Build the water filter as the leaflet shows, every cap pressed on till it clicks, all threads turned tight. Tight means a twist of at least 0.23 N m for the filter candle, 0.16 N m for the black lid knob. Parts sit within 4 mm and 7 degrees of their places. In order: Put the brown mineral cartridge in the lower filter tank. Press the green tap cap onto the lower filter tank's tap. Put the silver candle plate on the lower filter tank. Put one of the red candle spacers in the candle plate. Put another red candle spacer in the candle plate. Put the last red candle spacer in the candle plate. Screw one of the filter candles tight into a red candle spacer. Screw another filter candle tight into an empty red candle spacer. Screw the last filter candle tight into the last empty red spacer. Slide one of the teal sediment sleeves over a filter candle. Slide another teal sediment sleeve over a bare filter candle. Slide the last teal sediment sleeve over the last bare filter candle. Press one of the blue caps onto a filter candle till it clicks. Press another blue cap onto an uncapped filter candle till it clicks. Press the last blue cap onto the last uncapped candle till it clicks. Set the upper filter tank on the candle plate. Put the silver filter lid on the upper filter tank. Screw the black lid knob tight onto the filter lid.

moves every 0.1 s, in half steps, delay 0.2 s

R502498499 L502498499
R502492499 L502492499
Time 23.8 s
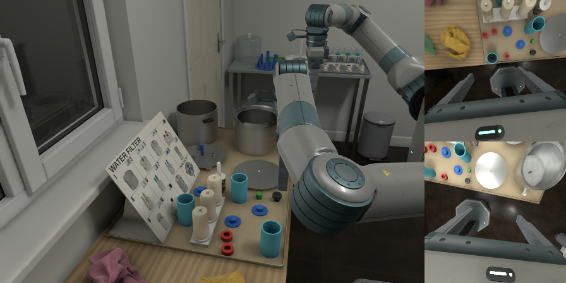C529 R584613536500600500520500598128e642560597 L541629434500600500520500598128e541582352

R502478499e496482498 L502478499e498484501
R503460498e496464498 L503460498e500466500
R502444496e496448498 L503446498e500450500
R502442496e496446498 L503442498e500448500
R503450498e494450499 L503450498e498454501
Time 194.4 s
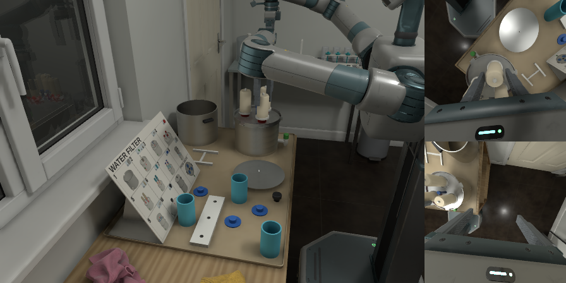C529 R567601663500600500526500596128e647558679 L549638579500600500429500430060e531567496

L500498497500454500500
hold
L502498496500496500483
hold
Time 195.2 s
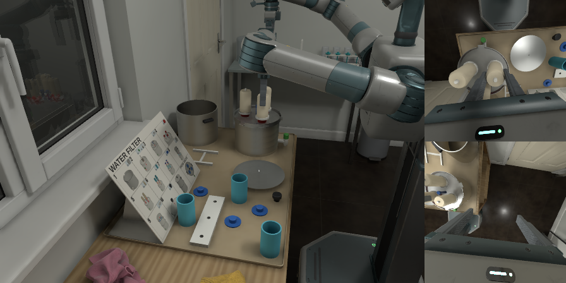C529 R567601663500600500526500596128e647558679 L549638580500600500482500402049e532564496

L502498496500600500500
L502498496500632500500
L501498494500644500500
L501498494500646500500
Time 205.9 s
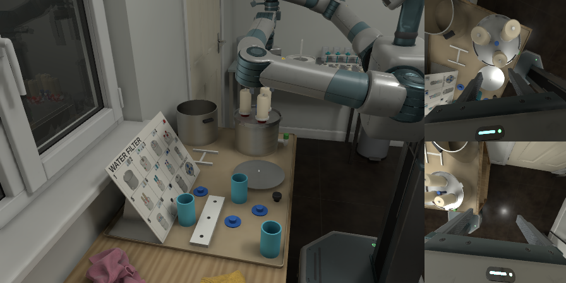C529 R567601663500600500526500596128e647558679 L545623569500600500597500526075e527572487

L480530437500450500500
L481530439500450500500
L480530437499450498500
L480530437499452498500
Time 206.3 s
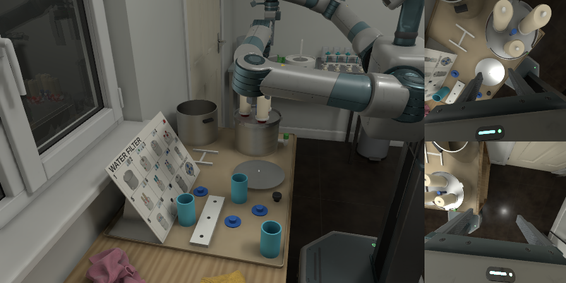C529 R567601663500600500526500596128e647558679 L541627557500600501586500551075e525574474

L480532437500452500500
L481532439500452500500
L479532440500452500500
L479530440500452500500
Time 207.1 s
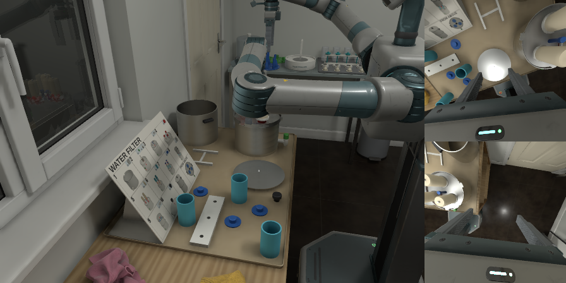C529 R567601663500600500526500596128e647559679 L533638537500600501545500589075e524581453

L478530439500452500500
L480532437500452500500
L481532439500452500500
L479530440500452500500
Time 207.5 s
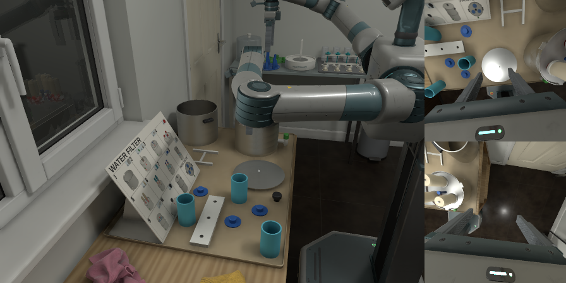C529 R567601663500600500526500596128e647559679 L530643528500600500518500598075e525583443

L479530440500452500500
L481530439500452500500
L480532437500450500500
L479532436500450500500
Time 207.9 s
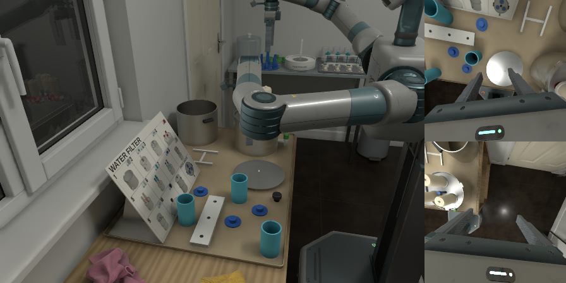C529 R567601663500600500526500596128e647559679 L526649518500600500490500600075e527586433

L476536433500452500500
L475546424500454500500
L473556422500460500500e528526438
L478562431500472500500
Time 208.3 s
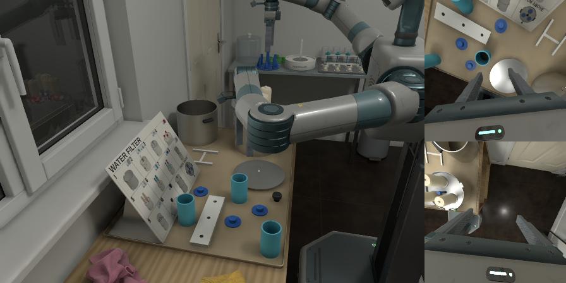C529 R567601663500600500526500596128e647559679 L523654508500600500463500593075e530590423

L484560449500484500500
L493548470
L496534485
hold
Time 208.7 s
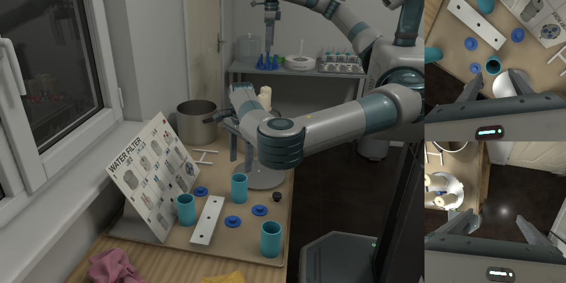C529 R567601663500600500526500596128e647559679 L519664497500600500446500584075e535595413

L500506497
hold
hold
hold
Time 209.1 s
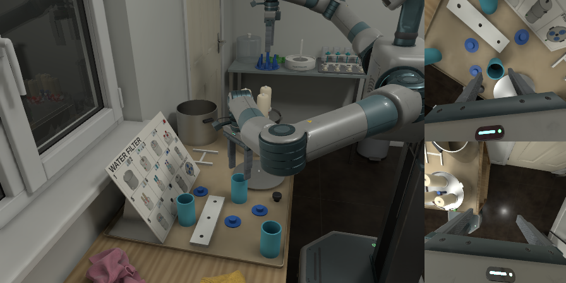C529 R567601663500600500526500596128e647559679 L518669495500600500445500584075e536597412

hold
L503498500
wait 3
L500514500
L501528502
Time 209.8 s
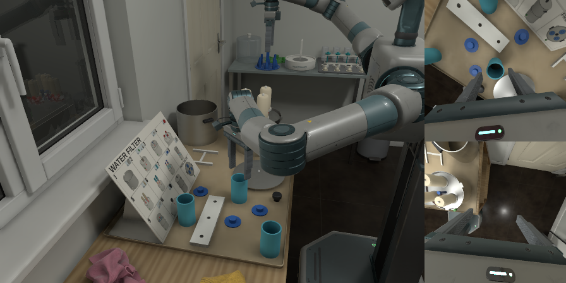C529 R567601663500600500526500596128e647559679 L518669495500600500445500584075e535597412

L501546502
L500552500
L502550499
L502544499
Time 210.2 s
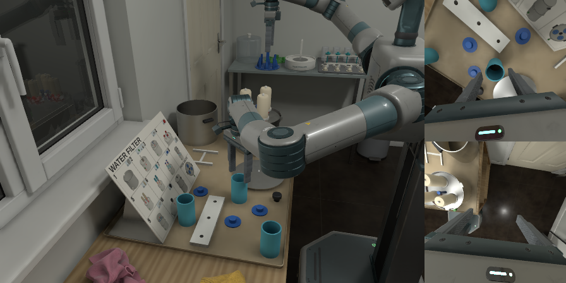C529 R567601663500600500526500596128e647559679 L518674496500600500445500584075e535599412

L502530499
L502520499
L500510497
hold
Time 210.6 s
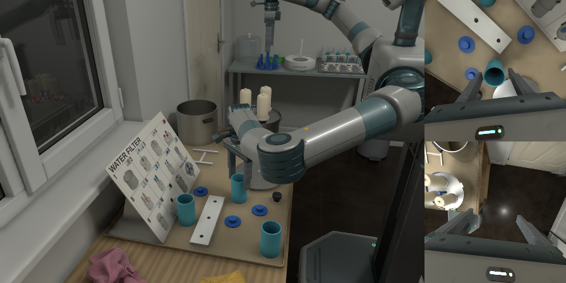C529 R567601663500600500526500596128e647559679 L518681496500600500445500584075e536603413

hold
L502498499500500500475
hold
hold
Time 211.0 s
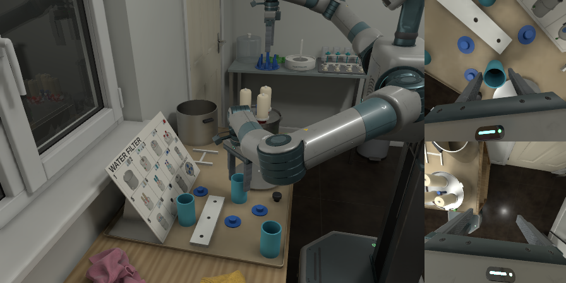C529 R567601663500600500526500596128e647559679 L518682495500600500445500584075e536604413

hold
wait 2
L502484499501500502490
L502466499
L502430499
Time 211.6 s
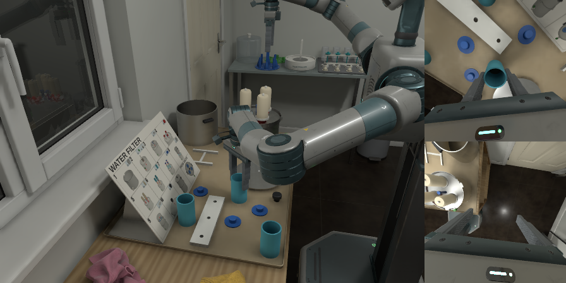C529 R567601663500600500526500596128e647559679 L518682496500600500445500584058e536604413

L503402500e494446502
L509380511499500498500
L512372526
L520376550
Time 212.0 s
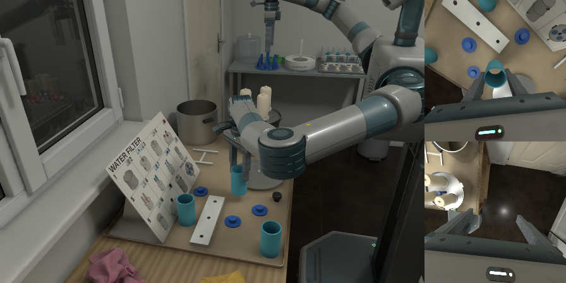C529 R567601663500600500526500596128e647559679 L518670496499600501445499584058e536600412

L527386572
L535398589500500500500
L538406599e467440601
L541414607
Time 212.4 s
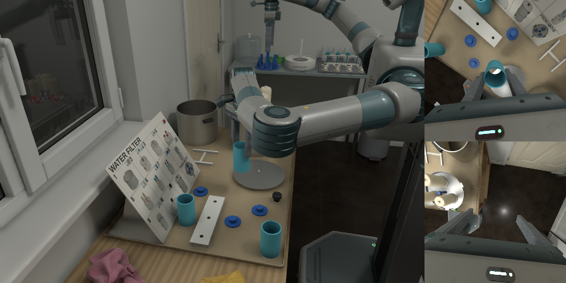C529 R567601663500600500526500596128e647559679 L521650504500600500445500584058e532589418

L542418611
L543422613
L543424613
L543426613
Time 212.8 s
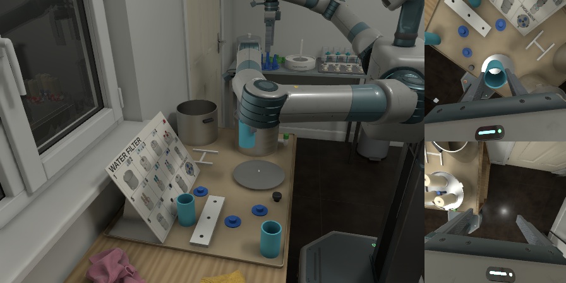C529 R567601663500600500526500596128e647559679 L527636522500600500445500584058e527579436

L543426613
L543426613
L543426613
L543426613
